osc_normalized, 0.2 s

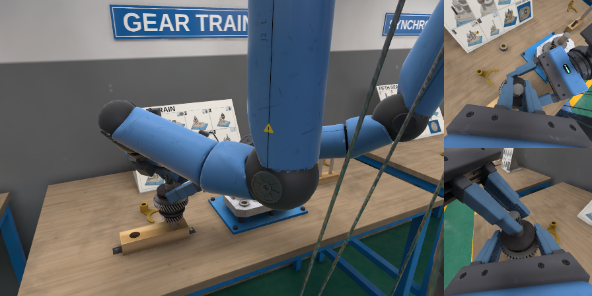R 421 275 141, 27 86 -43, 95 -30 0, 68. L 425 279 183, 43 -47 -77, -74 -67 0, 22. Base. Camera -225 417 493, 86 -37 -35, -40 -92 -1

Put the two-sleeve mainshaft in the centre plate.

[0.001, -0.006, 0.005, 0.000, 0.000, 0.000, -0.22, -0.002, 0.003, 0.010, 0.000, 0.000, 0.000, 1.00, 0.000, 0.000, 0.000]
